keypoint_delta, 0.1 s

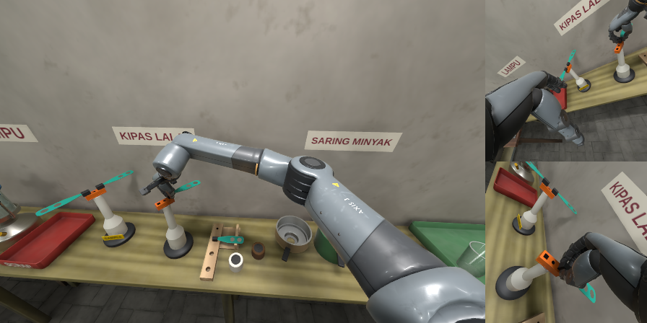R -270 408 455, 6 99 14, -76 -5 65, 8, tips 16 36 122, 25 61 124, 6 60 123, -14 43 56. L -509 242 140, 0 100 0, 26 0 -96, 96, tips 17 13 122, 29 -106 123, 6 -107 125, -18 -107 121. Base. Camera 697, 0 51 86, 100 0 0

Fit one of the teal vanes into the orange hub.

R497506497498498509511499498t505525490i499488495m500488495r500500500 L499501500 B500500500
